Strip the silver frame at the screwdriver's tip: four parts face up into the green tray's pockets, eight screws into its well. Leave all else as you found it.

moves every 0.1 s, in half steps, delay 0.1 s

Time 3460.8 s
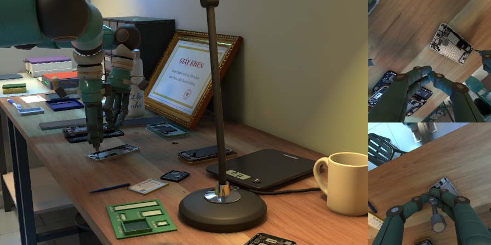C514 R443584542500600500487500599003t500490644i512508646m488512645e447507470 L450583581481595477467471410000t500504645i512496646m488495646e388524608

R500496502t500514493i500495498m500483492
R500500502t500513494i500496498
hold
R500504500
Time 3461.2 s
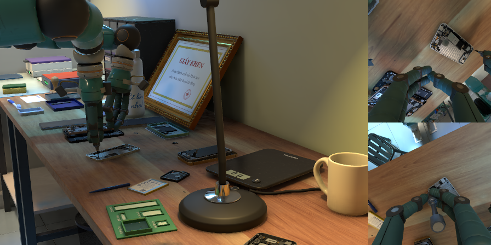C514 R443583542500600500487500599004t500489645i512508646m488512645e447507470 L450583581481595477467471410000t500504645i512496646m488495646e388524608

R500504500
R500504500
R500504500
Rt500515493i500494498
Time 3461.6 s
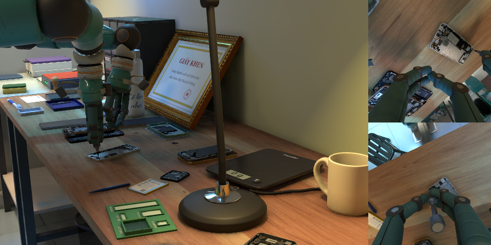C514 R443584542500600500487500599004t500489645i512508646m488512645e447508470 L450583581481595477467471410000t500504645i512496646m488495646e388524608

Rt500517491i500493497m500481491
Rt500519490i500491496m500480490
Rt500520490i500490496m500479490
hold
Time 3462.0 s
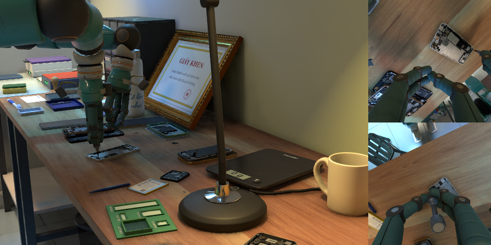C514 R443584542500600500487500599003t500490644i512508646m488512645e447508470 L450583581481595477467471410000t500504645i512496646m488495646e388524608

R502500498
R502496498
R500496500
Rt500515493i500495498m500483492
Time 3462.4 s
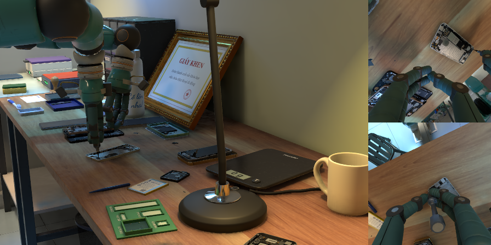C514 R443583542500600500487500599003t500490645i512508646m488512645e447507470 L450583581480595477467471410000t500504645i512496646m488495646e388524608

R500500500t500513494i500496499
R500502500
R500504500
R500504500
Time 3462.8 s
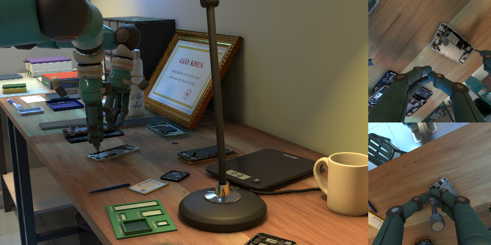C514 R443583542500600500487500599004t500489645i512508646m488512645e447507470 L450583581481595477467471410000t500504645i512496646m488495646e388524608

R500504500
R500506500
Rt500516492i500493497m500482492
Rt500518491i500492496m500480491
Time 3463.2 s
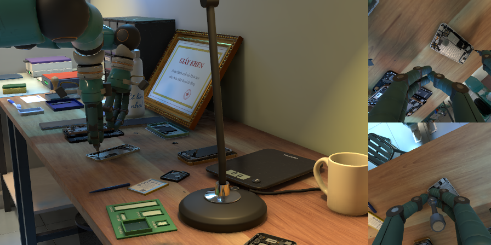C514 R443584542500600500487500599004t500489645i512508646m488512645e447508470 L450583581481595477467471410000t500504645i512496646m488495646e388524608

Rt500520489i500490495m500479489
Rm500479490
hold
R500504498
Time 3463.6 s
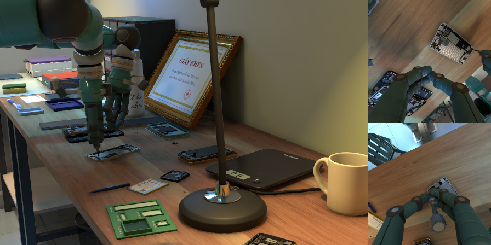C514 R443584542500600500487500599003t500490644i512508646m488512645e447508470 L450583581481595477467471410000t500504645i512496646m488495646e388524608

R500500498
R500496498
R500494500
Rt500514493i500495498m500483492
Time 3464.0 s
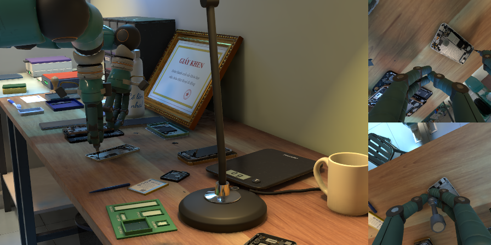C514 R443583542500600500487500599003t500490644i512508646m488512645e447507470 L450583581480595477467471410000t500504645i512496646m488495646e388524608

Rt500513494i500496499m500483493
R500500498
R500502498i500495498
R500504500
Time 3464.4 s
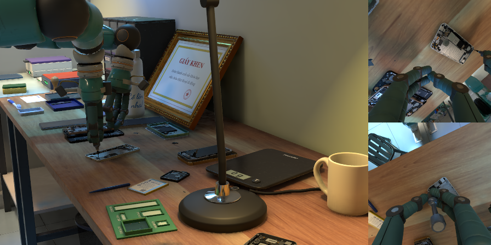C514 R443583542500600500487500599004t500489645i512508646m488512646e447507469 L450583581481595477467471410000t500504645i512496646m488495646e388524608

R500504500
R500504500
R500504500
R500506500
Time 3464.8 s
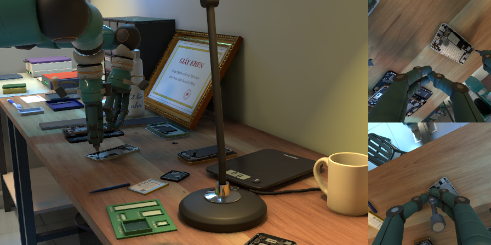C514 R443584542500600500487500599004t500489645i512508646m488512646e447508470 L450583581481595477467471410000t500504645i512496646m488495646e388524608

Rt500516492i500494497m500482491
Rt500518491i500492497m500480491
Rt500520490i500490496m500479490
hold
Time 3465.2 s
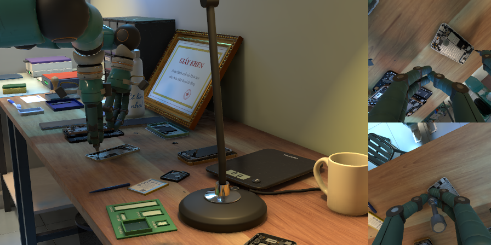C514 R443584542500600500487500599003t500490644i512508646m488512645e447508470 L450583581481595477467471410000t500504645i512496646m488495646e388524608

hold
hold
hold
hold
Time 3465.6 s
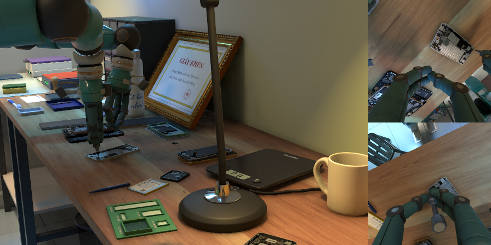C514 R443584542500600500487500599003t500490644i512508646m488512645e447508470 L450583581481595477467471410000t500504645i512496646m488495646e388524608

hold
hold
hold
hold
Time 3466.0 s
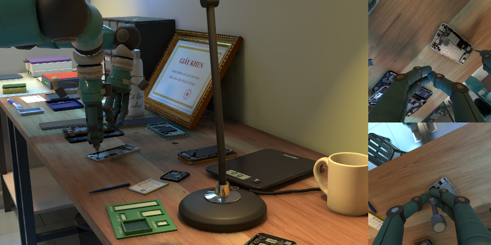C514 R443584542500600500487500599003t500490644i512508646m488512645e447508470 L450583581481595477467471410000t500504645i512496646m488495646e388524608

hold
hold
hold
hold
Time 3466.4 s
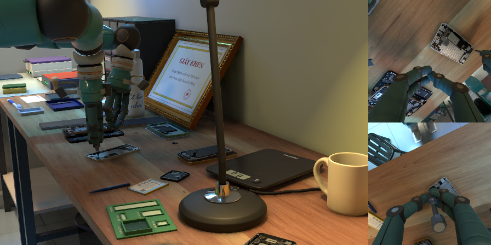C514 R443584542500600500487500599003t500490644i512508646m488512645e447508470 L450583581481595477467471410000t500504645i512496646m488495646e388524608

R502500498
R502494498
hold
Rt500515493i500495498m500483492
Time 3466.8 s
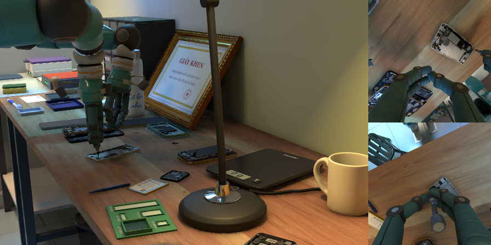C514 R443583542500600500487500599003t500490645i512508646m488512645e447507469 L450583581480595477467471410000t500504645i512496646m488495646e388524608

Rt500513494
R500502500i500496498
R500504500
R500506500
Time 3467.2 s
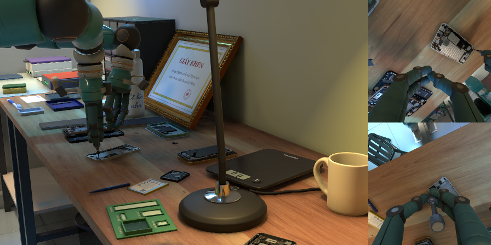C514 R443583542500600500487500599004t500489645i512508646m488512645e447508469 L450583581481595477467471410000t500504645i512496646m488495646e388524608

R500504500
R500504500
Rt500516492i500493498m500482492
R500504498t500518491i500492497m500480491
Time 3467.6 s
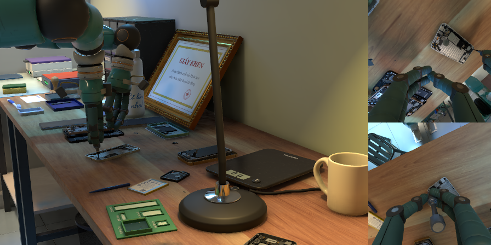C514 R443584542500600500487500599004t500489645i512508646m488512645e447508469 L450583581481595477467471410000t500504645i512496646m488495646e388524608

Rt500520489i500490496m500479490
hold
R500504500
hold
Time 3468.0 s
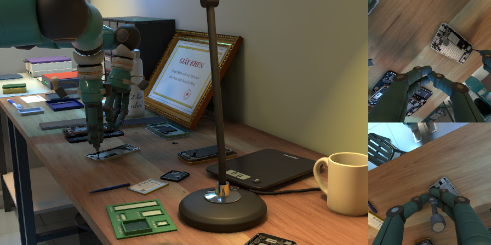C514 R443584542500600500487500599003t500490644i512508646m488512645e447508469 L450583581481595477467471410000t500504645i512496646m488495646e388524608

R500500498
R500496498
R500494498
Rt500514493i500495498m500483492
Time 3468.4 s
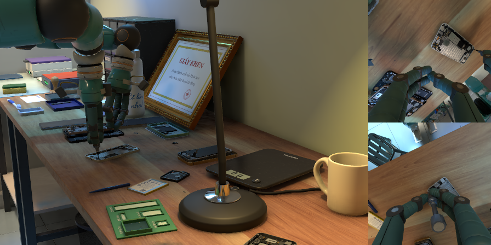C514 R443583542500600500487500599003t500490644i512508646m488512645e447508469 L450583581480595477467471410000t500504645i512496646m488495646e388524608

R500500500t500513494
R500504500
R500506500m500484493
hold
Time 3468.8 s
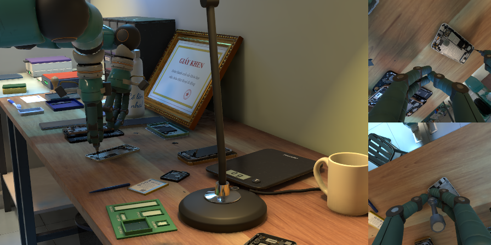C514 R443583541500600500487500599004t500489645i512508646m488512645e447508469 L450583581481595477467471410000t500504645i512496646m488495646e388524608

R500504500
hold
Rt500515493m500483492
Rt500517491i500493497m500481491
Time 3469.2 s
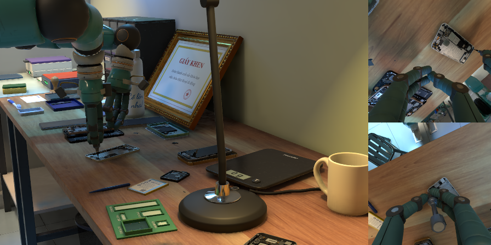C514 R443584542500600500487500599004t500489645i512508646m488512645e447508469 L450583581481595477467471410000t500504645i512496646m488495646e388524608

Rt500519490i500491496m500480490
Rt500520490i500490496m500479490
hold
hold
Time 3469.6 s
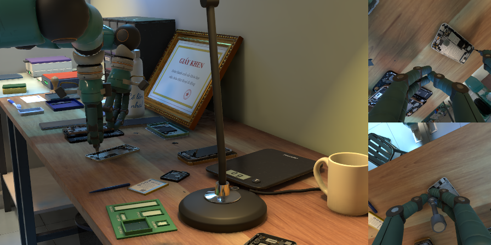C514 R443584542500600500487500599003t500490644i512508646m488512645e447508469 L450583581481595477467471410000t500504645i512496646m488495646e388524608

R500500498
R500496498
hold
Rt500515493i500495498m500483492
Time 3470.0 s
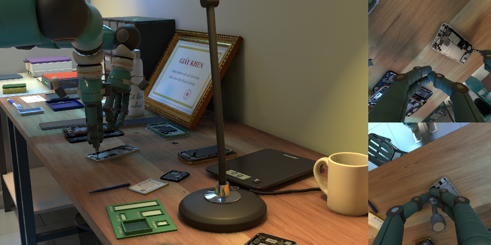C514 R443583541500600500487500599003t500490645i512508646m488512645e447508469 L450583581480595477467471410000t500504645i512496646m488495646e388524608

R502500500t500513494i500496498m500484493
R502502500
R500504500i500495498
R500504500e500496500
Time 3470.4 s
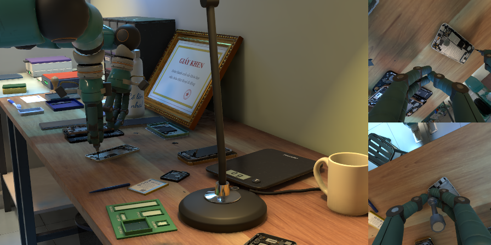C514 R443584541500600500487500599004t500489645i512508646m488512645e447508469 L450583581481595477467471410000t500504645i512496646m488495646e388524608

R500504500e500496500
R500506500t500515493i500494498m500483492e500500500
Rt500517491i500492496m500481491
Rt500519490i500491496m500480490
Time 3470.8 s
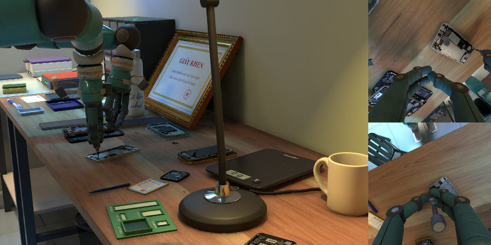C514 R443584541500600500487500599004t500489645i512508646m488512645e447507469 L450582581481595477467471410000t500504645i512496646m488495646e388524609

Rt500520490i500490496m500479490
hold
hold
hold
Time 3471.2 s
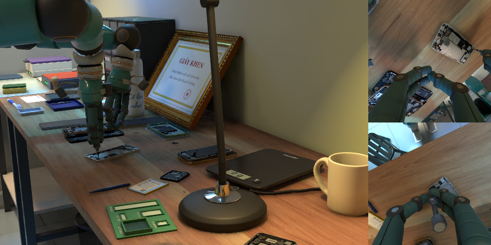C514 R443584541500600500487500599003t500490644i512508646m488512645e447507469 L450583581481595477467471410000t500504645i512496646m488495646e388524608

hold
hold
hold
hold
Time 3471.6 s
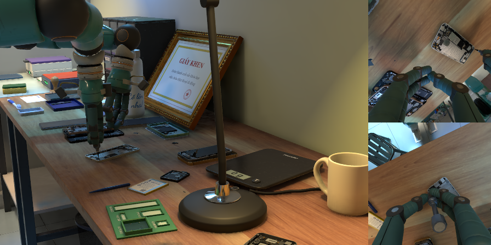C514 R443584541500600500487500599003t500490644i512508646m488512645e447507469 L450583581481595477467471410000t500504645i512496646m488495646e388524608

hold
R500500498
R500496498
hold
